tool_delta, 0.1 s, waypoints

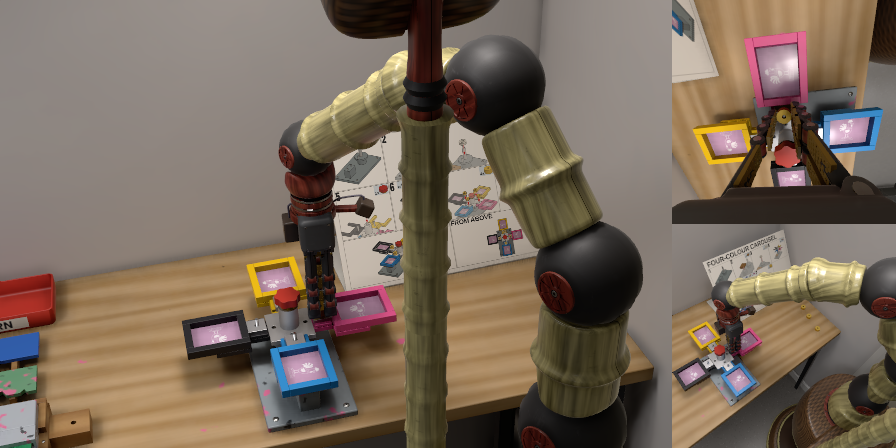R -72 952 1255, 1 100 0, 16 0 -99, 23. Camera 1059, -3 54 84, 100 5 0

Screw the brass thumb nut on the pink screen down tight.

R500500500500500500509
